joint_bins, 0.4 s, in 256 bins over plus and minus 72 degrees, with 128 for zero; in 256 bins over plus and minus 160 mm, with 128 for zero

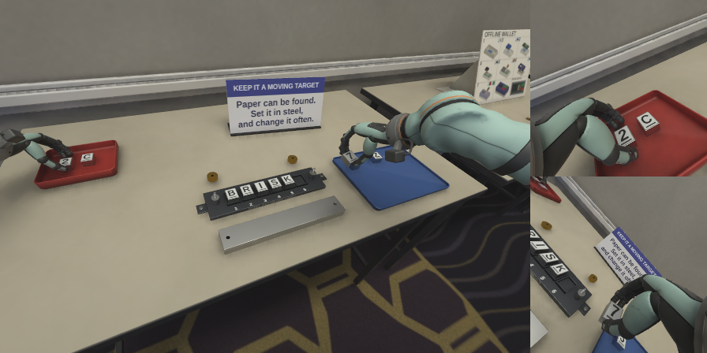R joints 54 92 -28 112 92 -60 46, 586 -331 904, 16 6 -99, 96 23 17, 26, tips 13 19 104, 20 57 106, 5 58 105. L joints 85 64 -66 56 111 -47 38, 757 339 826, 10 -43 -90, -98 -19 -2, 41, tips 13 -13 105, 20 -66 105, 5 -66 106. Torso joints 118. Base. Head -14 27. Camera 243 -22 1221, 68 -21 -70, -23 -97 7

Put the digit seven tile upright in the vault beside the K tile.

153 101 112 120 130 97 161 34 128 128 128 128 128 128 128 128 128 128 128 128 129 128 128 128 130 128 128 128 128 128 128 128 128 128 128 128 128 128 128 128
